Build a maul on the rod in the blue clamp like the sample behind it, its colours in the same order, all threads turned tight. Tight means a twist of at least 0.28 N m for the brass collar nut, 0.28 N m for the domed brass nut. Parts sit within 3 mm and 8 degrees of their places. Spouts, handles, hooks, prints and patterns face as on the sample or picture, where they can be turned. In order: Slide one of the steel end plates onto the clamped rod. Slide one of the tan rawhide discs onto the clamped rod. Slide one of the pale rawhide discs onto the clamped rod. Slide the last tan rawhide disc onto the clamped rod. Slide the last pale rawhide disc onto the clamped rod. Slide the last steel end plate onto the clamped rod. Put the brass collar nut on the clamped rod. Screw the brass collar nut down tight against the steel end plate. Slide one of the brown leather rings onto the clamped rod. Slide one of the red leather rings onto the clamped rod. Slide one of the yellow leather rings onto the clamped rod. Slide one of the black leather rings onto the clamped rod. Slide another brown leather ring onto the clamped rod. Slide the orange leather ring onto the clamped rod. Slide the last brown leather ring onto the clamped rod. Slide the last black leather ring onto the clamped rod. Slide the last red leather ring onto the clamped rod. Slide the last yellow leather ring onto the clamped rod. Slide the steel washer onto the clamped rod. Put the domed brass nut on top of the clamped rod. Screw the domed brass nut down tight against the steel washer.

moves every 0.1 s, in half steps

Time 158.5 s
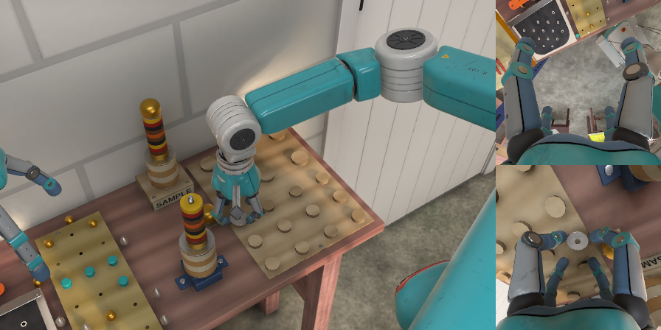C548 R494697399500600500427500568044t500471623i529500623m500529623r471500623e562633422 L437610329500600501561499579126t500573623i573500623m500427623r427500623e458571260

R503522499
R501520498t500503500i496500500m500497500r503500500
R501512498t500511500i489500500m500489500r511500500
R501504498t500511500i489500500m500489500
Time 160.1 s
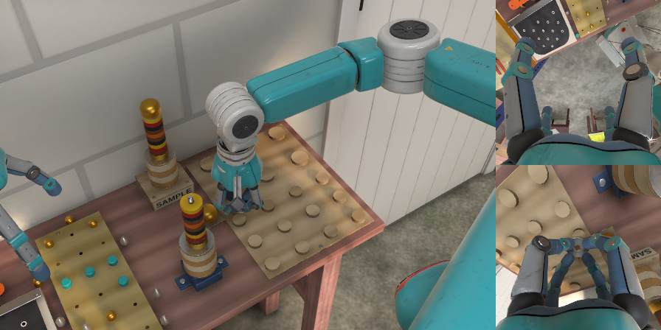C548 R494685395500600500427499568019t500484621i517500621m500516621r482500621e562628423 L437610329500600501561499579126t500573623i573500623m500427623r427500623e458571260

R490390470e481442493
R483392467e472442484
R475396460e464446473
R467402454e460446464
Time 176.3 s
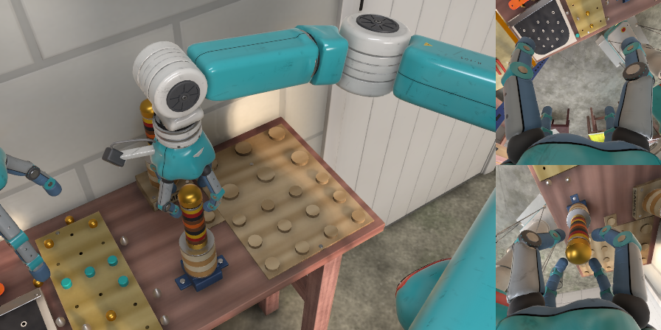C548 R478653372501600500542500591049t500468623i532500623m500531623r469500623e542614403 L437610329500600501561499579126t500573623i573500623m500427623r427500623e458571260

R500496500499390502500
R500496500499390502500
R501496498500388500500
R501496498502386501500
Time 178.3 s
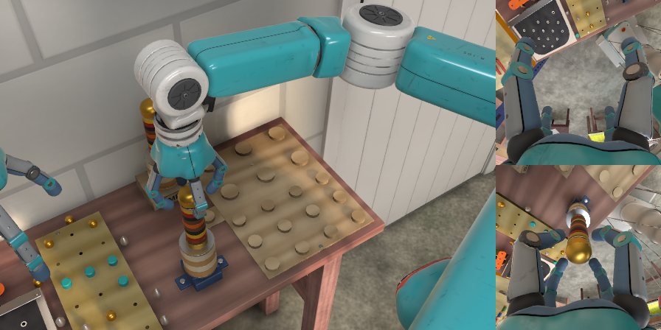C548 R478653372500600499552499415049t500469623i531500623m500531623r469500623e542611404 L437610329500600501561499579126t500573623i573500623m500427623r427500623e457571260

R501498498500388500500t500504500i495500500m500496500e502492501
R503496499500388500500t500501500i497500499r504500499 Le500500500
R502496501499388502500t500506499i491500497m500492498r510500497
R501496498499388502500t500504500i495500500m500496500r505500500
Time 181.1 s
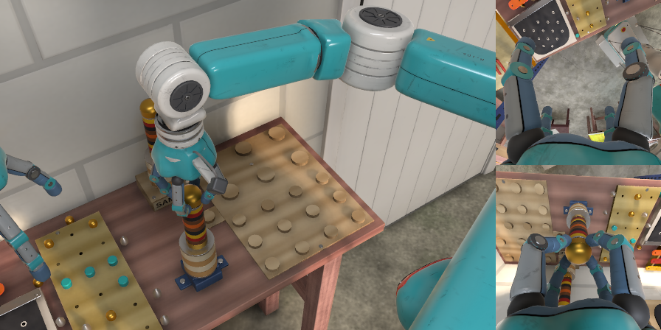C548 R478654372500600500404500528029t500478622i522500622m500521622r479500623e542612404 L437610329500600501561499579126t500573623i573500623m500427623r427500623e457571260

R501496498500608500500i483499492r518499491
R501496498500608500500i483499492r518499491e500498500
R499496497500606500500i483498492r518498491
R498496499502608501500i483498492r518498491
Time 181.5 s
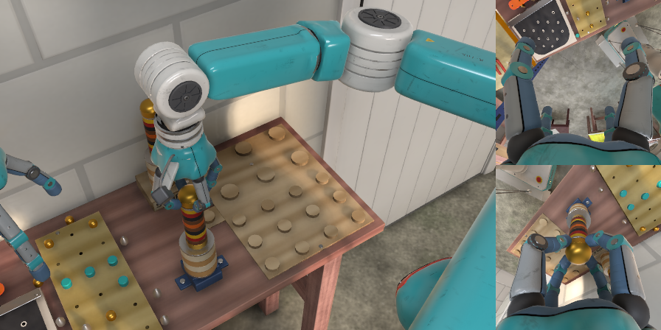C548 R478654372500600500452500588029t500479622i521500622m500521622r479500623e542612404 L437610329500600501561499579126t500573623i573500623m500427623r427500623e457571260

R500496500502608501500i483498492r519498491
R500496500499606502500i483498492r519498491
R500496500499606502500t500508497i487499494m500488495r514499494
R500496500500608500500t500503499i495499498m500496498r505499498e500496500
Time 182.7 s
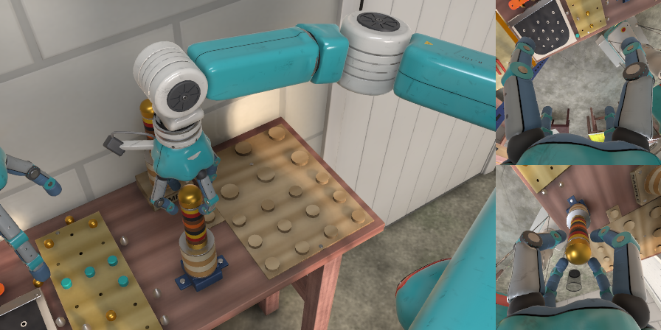C548 R478653372500600500570500571047t500470623i530500623m500530623r469500623e542613404 L437610329500600501561499579126t500573623i573500623m500427623r427500623e458571260

R504498500
Rt500499500m500501501
hold
hold
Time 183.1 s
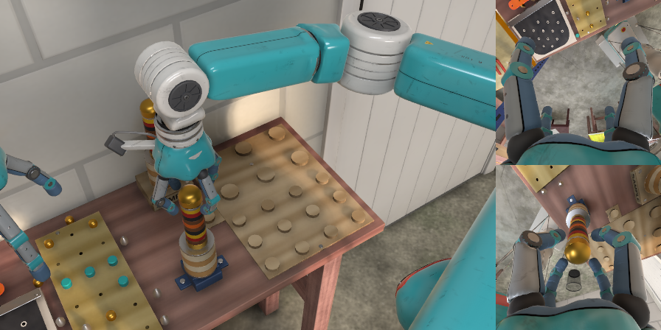C548 R478654372500600500570500571050t500468623i531500623m500532623r469500623e542613404 L437610329500600501561499579126t500573623i573500623m500427623r427500623e458571260

R501498498500454500500
R501496498500408500500
R501496498500388500500
R501496498502388501500
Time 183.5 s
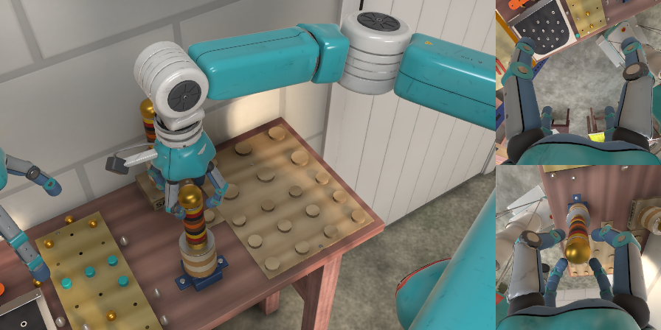C548 R478654372500600500524500597050t500468623i531500623m500532623r469500623e542613404 L437610329500600501561499579126t500573623i573500623m500427623r427500623e458571260

R503498499502388501500
R503496499500388500500e504490505
R501496498500388500500
R501496498500388500500
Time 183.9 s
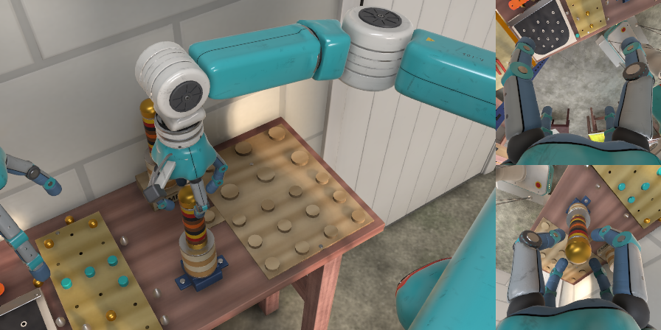C548 R478653372499600500445499584050t500468623i531500623m500532623r469500623e542612404 L437610329500600501561499579126t500573623i573500623m500427623r427500623e458571260

R503498499500386500500
R503498499500388500500
R501498498500388500500
R501496498500386500500
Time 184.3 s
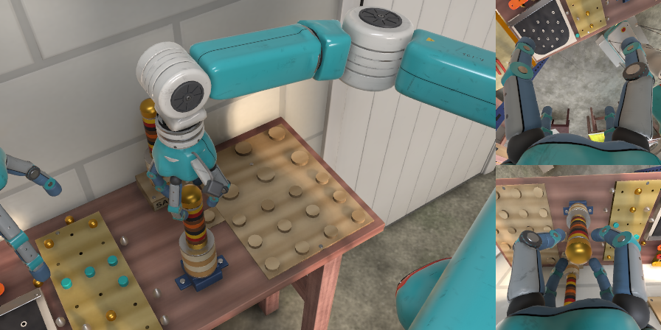C548 R478654372499600500403499526050t500468623i531500623m500532623r469500623e543612404 L437610329500600501561499579126t500573623i573500623m500427623r427500623e458571260

R501496498500388500500e500494500
R502496501500388500500
R502496501500388500500
R501498498500386500500
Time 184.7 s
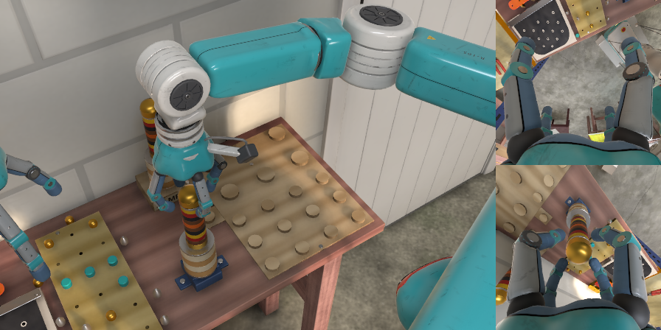C548 R478653372499600499422499438050t500468623i531500623m500532623r469500623e543611405 L437610329500600501561499579126t500573623i573500623m500427623r427500623e457570260

R501498498500386500500
R501496498500388500500e504492502
R503496499500388500500
R503496499501388503500
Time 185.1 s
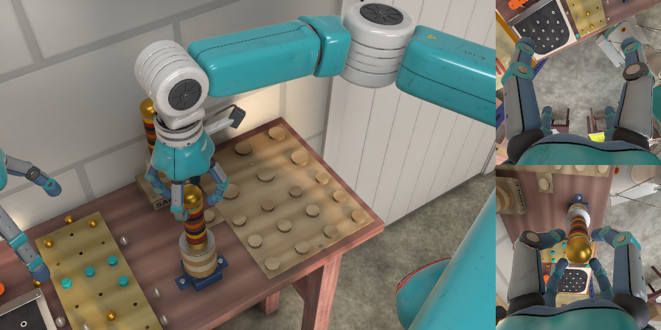C548 R478653372500600499494499400050t500468623i531500623m500532623r469500623e543610404 L437610329500600501561499579126t500573623i573500623m500427623r427500623e457571260

R501498498499388502500
R501498498500388500500t500504500i495500500m500495500r503500501
R501498498500388500500t500505500r504500501
R501496498502388501500r505500500
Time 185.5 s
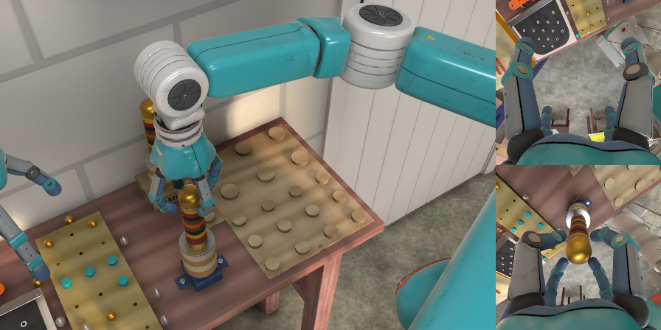C548 R478654372500600499561499421046t500470623i530500623m500530624r469500623e543611404 L437610329500600501561499579126t500573623i573500623m500427623r427500623e458571260

R503496499502388501500t500504499i494500498m500494498r506500498e500492500
R503496499500388500500t500503500i496500500m500496500r504500500
R503496499500388500500t500505500i495500500m500495500r505500500
R501498498500396500500
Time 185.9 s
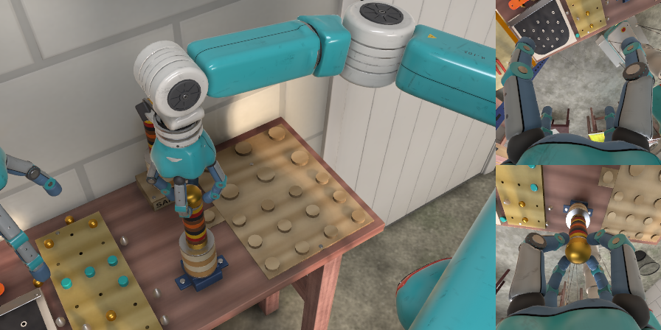C548 R478653372501600499600499492036t500475623i524500623m500524623r475500623e543610404 L437610329500600501561499579126t500573623i573500623m500427623r427500623e458571260

R501498498500440500500t500501500i499500500m500499500r501500500
R501498498500492500500t500504498i492500497m500492497r508500497
R503496499500528500500t500509496i485500493m500484493r515500493
R503496499500548500500t500512494i481500490m500481490r518500491
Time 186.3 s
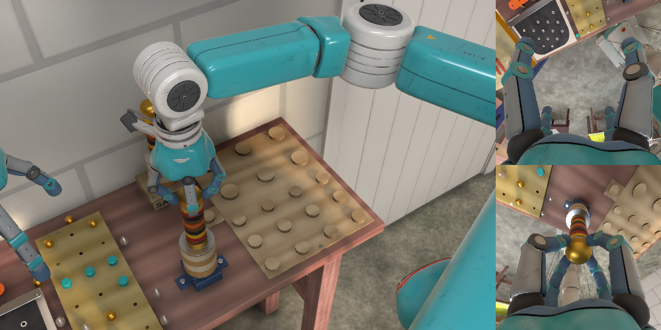C548 R478654372501600500598499519030t500478622i522500623m500522623r478500623e542610404 L437610329500600501561499579126t500573623i573500623m500427623r427500623e458571260

R501496498499574502500i482500491m500482491e503498504
R501496498500596500500
R501496498500606500500
R501496498500606500500m500483492
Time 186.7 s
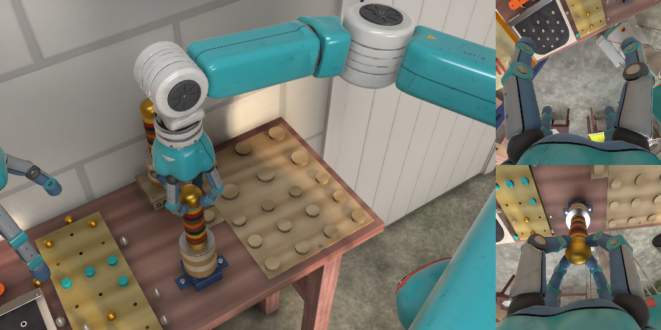C548 R478654372501600499590499456029t500479622i521500622m500521622r479500622e543610404 L437610329500600501561499579126t500573623i573500623m500427623r427500623e458571260

R501494498500606500500e500496500
R501496498500608500500
R501496498500608500500
R501496498500608500500
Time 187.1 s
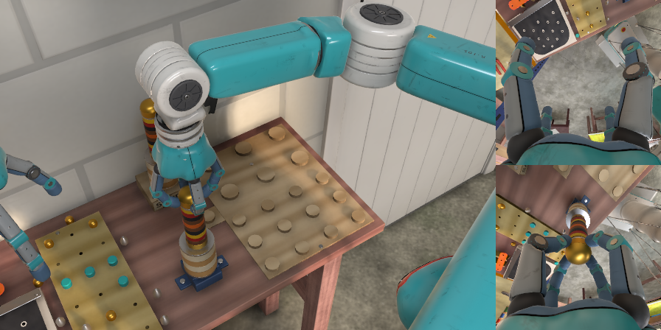C548 R478654372500600499541499409029t500479622i521500622m500521622r479500622e543611405 L437610329500600501561499579126t500573623i573500623m500427623r427500623e457570260

R501496498500606500500
R501496498500606500500e501496503
R501496498500608500500 Le502504501
R501494498500608500500
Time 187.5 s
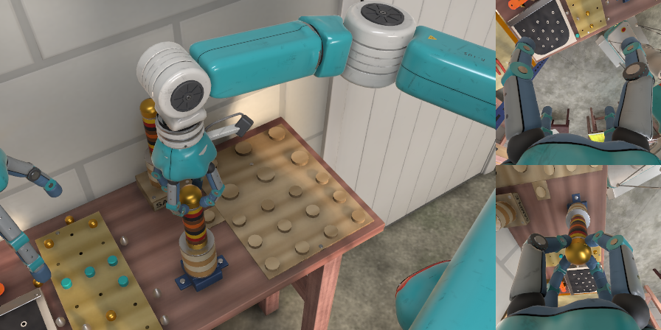C548 R478654372499600499456499410029t500479622i521500622m500521622r479500622e543610405 L437610329500600501561499579126t500573623i573500623m500427623r427500623e458571260

R501496498500608500500
R501496498500608500500
R500496500500608500500
R501496498500608500500
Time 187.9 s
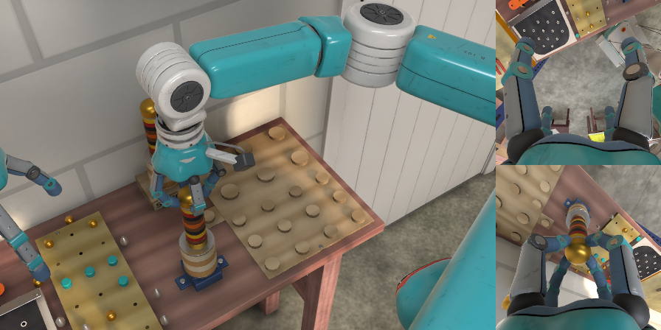C548 R478654372499600499405499469029t500479622i521500622m500521622r479500622e543611405 L437610329500600501561499579126t500573623i573500623m500427623r427500623e458571260

R503496499500608500500
R502496501500606500500
R501496498500606500500
R501496498500608500500
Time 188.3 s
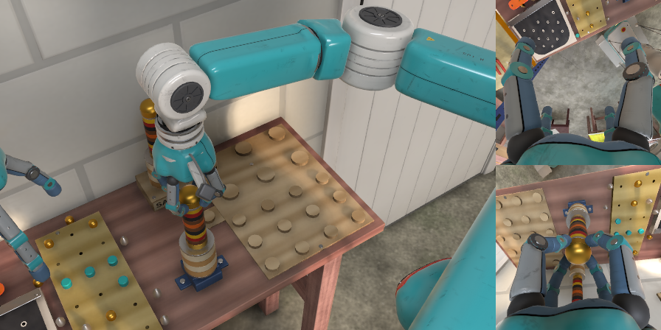C548 R478654372499600500411499545029t500479622i521500622m500521622r479500622e543612404 L437610329500600501561499579126t500573623i573500623m500427623r427500623e458571260

R503496499500608500500
R503496499500608500500
R501496498500606500500
R501496498500608500500e497498496
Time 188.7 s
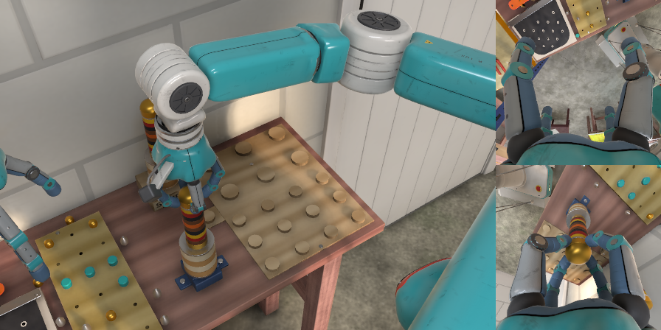C548 R478654372500600500460500592029t500479622i521500622m500521622r479500622e542613404 L437610329500600501561499579126t500573623i573500623m500427623r427500623e458571260

R503496499500608500500
R503496499500608500500t500508497i487500494m500487494r512500495
R501496498500608500500t500503499i495500498m500495498r504500498
R501496498500600500500t500499500i501500500m500501500r499500500
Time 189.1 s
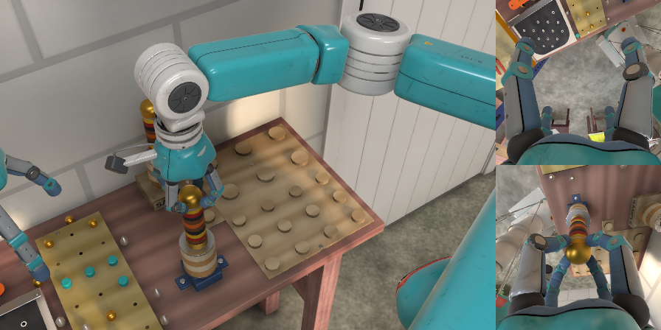C548 R478654372500600500547500588030t500478622i521500622m500522622r478500622e542614404 L437610329500600501561499579126t500573623i573500623m500427623r427500623e458570260

R503496499500562500500t500498500i502500500m500502500r498500500
R503496499500522500500t500497500i503500500m500503500r497500500
R503496499500504500500t500496500i504500500m500504500r496500500
Rt500493500i507500500m500507500r493500500
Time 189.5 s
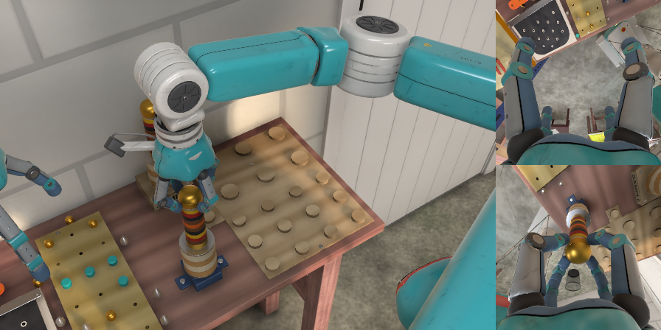C548 R478654372500600500569500572036t500475622i525500622m500525623r475500622e542614404 L437610329500600501561499579126t500573623i573500623m500427623r427500623e458570260

Ri507500500m500507500
Rt500496501r495500501
R500498500500492500500
R500498500500454500500i501500501e503488504
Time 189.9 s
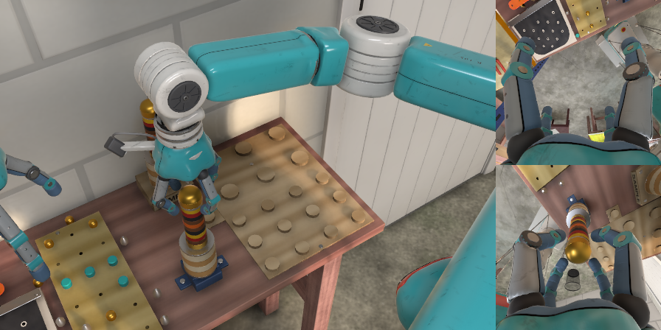C548 R478654372501600500568500573049t500469623i531500623m500531623r469500623e542614403 L437610329500600501561499579126t500573623i573500623m500427623r427500623e458570260

R501496498500412500500t500499500
R503496499502392501500
R501496498499388502500
R503498499500388500500
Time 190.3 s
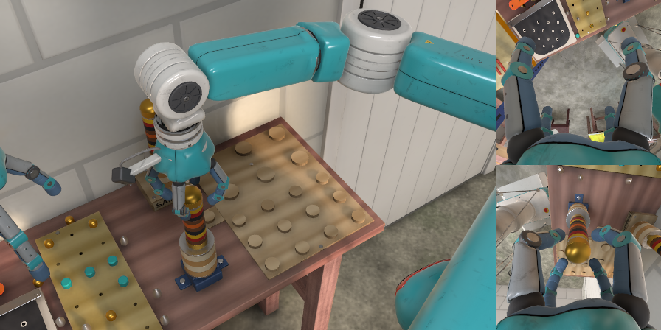C548 R478654372500600500503500600050t500468623i532500623m500532623r468500623e542613404 L437610329500600501561499579126t500573623i573500623m500427623r427500623e458571260

R501498498500388500500
R501496498500388500500
R501496498500388500500e500492500
R503496499500388500500
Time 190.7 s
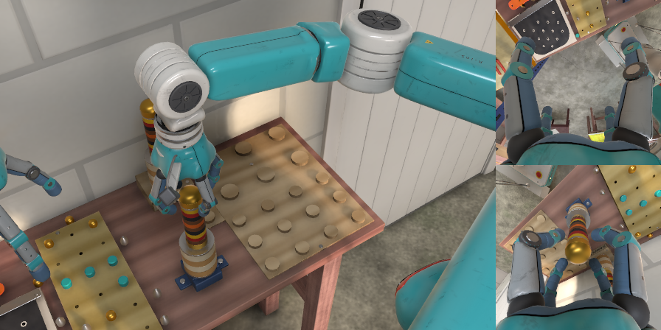C548 R478654372500600500428500570050t500468623i532500623m500532623r468500623e542612404 L437610329500600501561499579126t500573623i573500623m500427623r427500623e458571260

R503498499500388500500
R503500499500388500500
R501498498500388500500
R501496498500388500500
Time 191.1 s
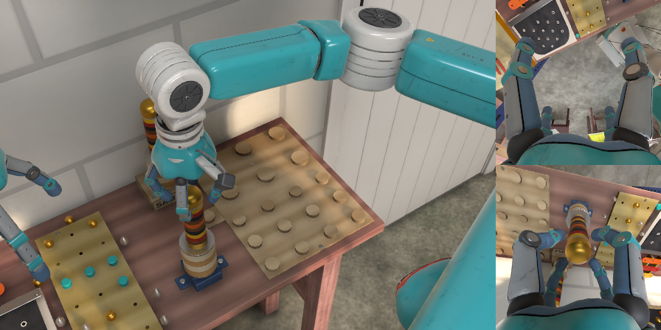C548 R478654372499600500400499495050t500468623i532500623m500532623r468500623e543612404 L437610329500600501561499579126t500573623i573500623m500427623r427500623e458571260

R503496499500388500500e500492500
R503496499500388500500 Le500500500
R503498499499386502500
R501500498500388500500e500498500
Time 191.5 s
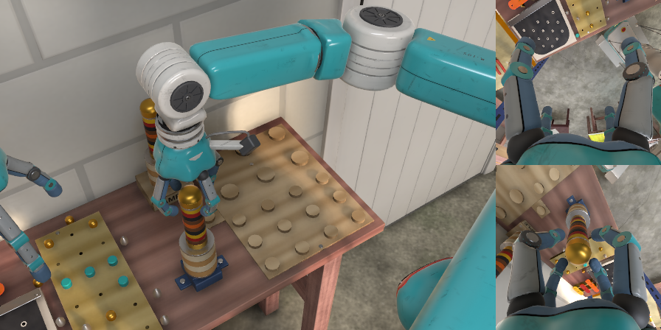C548 R478654372500600499437499423050t500468623i532500623m500532623r468500623e543612405 L437610329500600501561499579126t500573623i573500623m500427623r427500623e458571260

R500494500502388501500
R501496498502388501500
R503498499500388500500
R501498498500388500500
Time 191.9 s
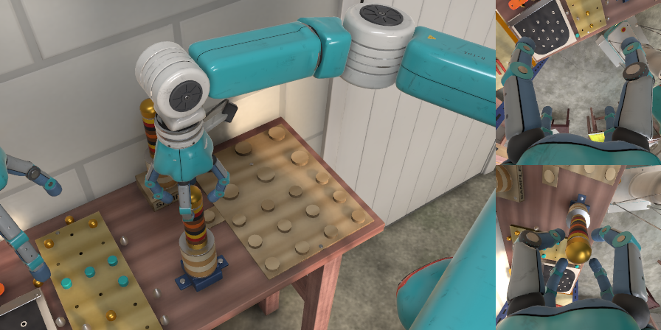C548 R478654372500600499514499401050t500468623i532500623m500532623r468500623e543611404 L437610329500600501561499579126t500573623i573500623m500427623r427500623e458570260

R501498498500388500500t500504500i495500500m500497501r504500500
R501496498500388500500t500505500m500496501r505500500e502492501
R503496499500388500500t500505500m500496500
R503496499500388500500t500504499i493500498m500494498r506500498
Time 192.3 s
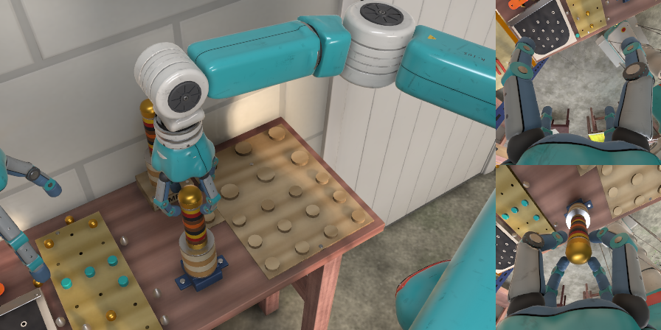C548 R478654372500600499576499435044t500472623i528500624m500529624r472500623e543610404 L437610329500600501561499579126t500573623i573500623m500427623r427500623e458571260

R501496498500388500500t500511496i482500493m500483494r517500494
R501498498500388500500t500504500i495500500m500496500r504500500
R501496498499398502500t500506502i503500502m500499502r498500502
R501496498499440502500t500508497i485500494m500487495r514500494
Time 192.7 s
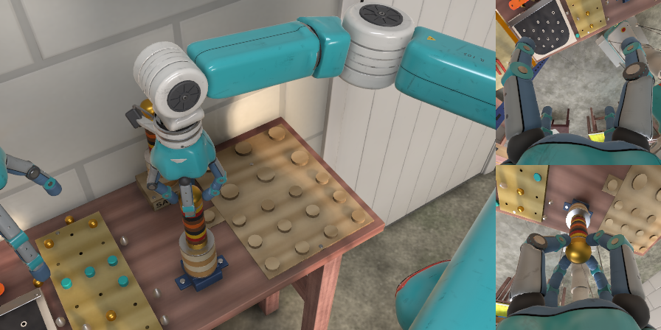C548 R478653372500600500598500520032t500478623i523500623m500523623r477500623e542610404 L437610329500600501561499579126t500573623i573500623m500427623r427500623e458571260

R503498499500490500500t500521487i467500478m500468480r532500480e500496500
R503500499500528500500t500529478i458500464m500459465r541500467e500496500
R503498499500550500500t500528480i460500466m500461467r539500468 Le498502499
R503496499500574500500t500527481e498502499
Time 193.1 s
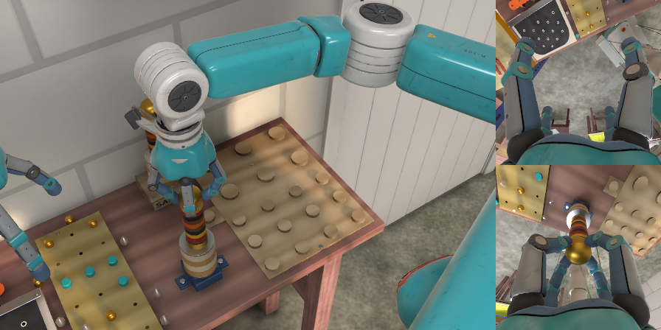C548 R478654372500600499600500508027t500480621i520500621m500521621r480500621e543610404 L437610329500600501561499579126t500573623i573500623m500427623r427500623e457570260

R503496499500592500500r538500470
R503496499500602500500
R503496499500604500500e499498502
R501496498501606498500
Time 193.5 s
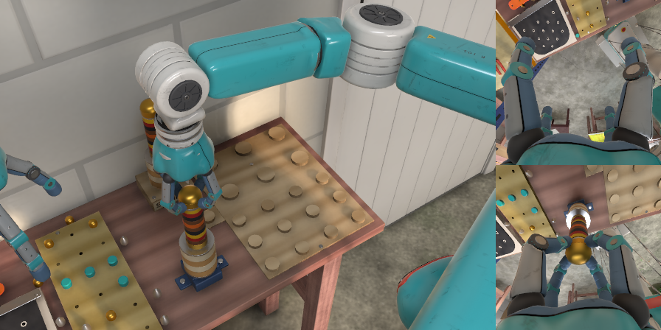C548 R478654372500600499581499441027t500480621i520500621m500521621r480500621e543610405 L437610329500600501561499579126t500573623i573500623m500427623r427500623e457571260

R501496498500606500500
R501496498500606500500
R501496498500606500500
R501496498500606500500
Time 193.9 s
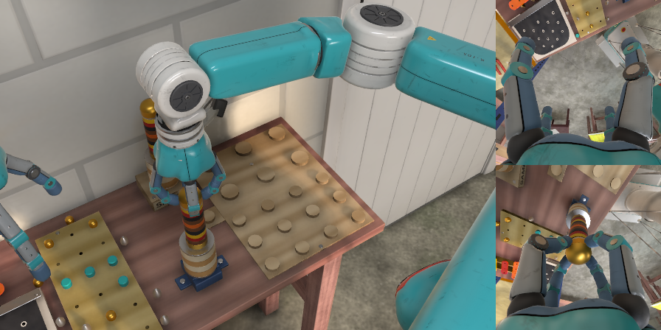C548 R478654372500600499515499401027t500480621i520500621m500521621r480500621e543611405 L437610329500600501561499579126t500573623i573500623m500427623r427500623e458571260

R501496498500606500500e502496501
R501496498500606500500
R501496498500606500500
R501496498500606500500
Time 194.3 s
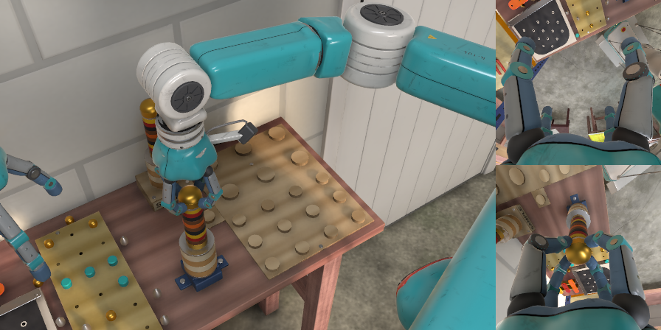C548 R478654372499600499450499414027t500480621i520500621m500521621r480500621e543611405 L437610329500600501561499579126t500573623i573500623m500427623r427500623e457571260

R501496498500604500500
R501496498500604500500
R500496500500606500500t500527481i461501467m501461468r538501471e502496501
R500496500499606502500
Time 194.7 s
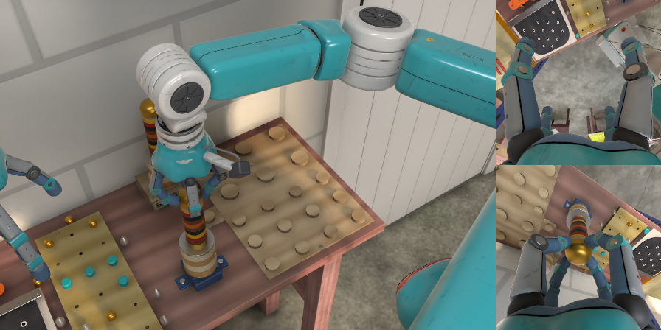C548 R478654372500600500401500483027t500480621i520500621m500521621r480500621e543611405 L437610329500600501561499579126t500573623i573500623m500427623r427500623e457571260

R500496500499606502500
R500496500500606500500
R500496500500606500500
R500496500500606500500i461501467m501461468r538501472
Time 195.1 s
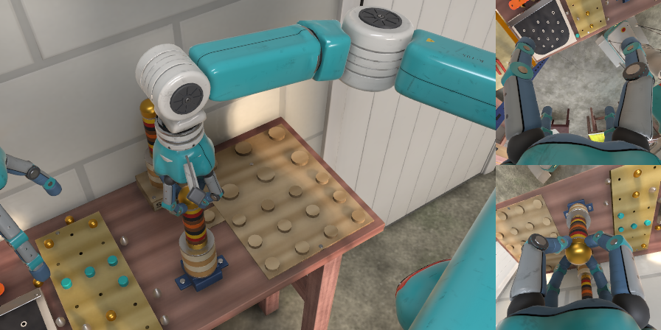C548 R478654372500600500418499557027t500480621i520500621m500521621r479500621e542612404 L437610329500600501561499579126t500573623i573500623m500427623r427500623e458571260

R500496500500598500500i461501467m501461468r538501472
R500496500500562500500i461501467m501461468r538501472
R502496501499524502500i461501467m501461468r538501472
Ri461501467m501461468r538501472
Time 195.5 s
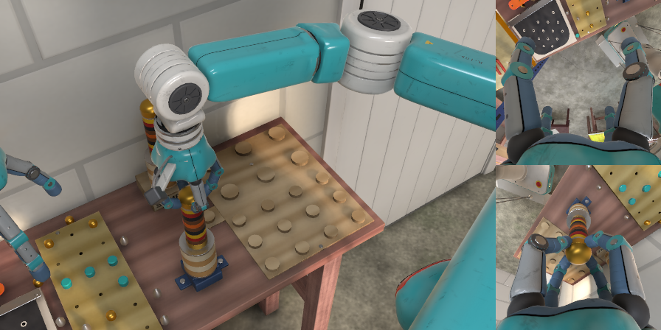C548 R478654372500600500453500588027t500480621i520500621m500521621r479500621e542613404 L437610329500600501561499579126t500573623i573500623m500427623r427500623e458571260

Ri461501467m501461468r538501472
R502496501500504500500i461501467m501461468r538501472
R502496501500522500500i461501467m501461468r538502472
R500496500500546500500i460501467m501461467r537502472
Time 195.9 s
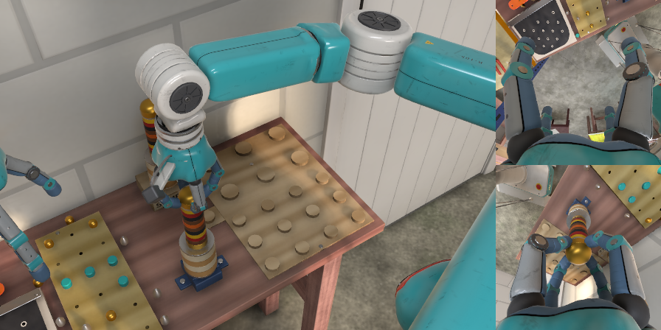C548 R478654372500600500459500591027t500480621i520500621m500521621r479500621e542613404 L437610329500600501561499579126t500573623i573500623m500427623r427500623e458571260

R502496501502570501500i460502467m502461467r537502472e502496501
R502496501502586501500i461502467m502461467r538502472
R502496501500592500500i461502466m502461467r537502472
R502496501500596500500i461502466m502461467r538502472
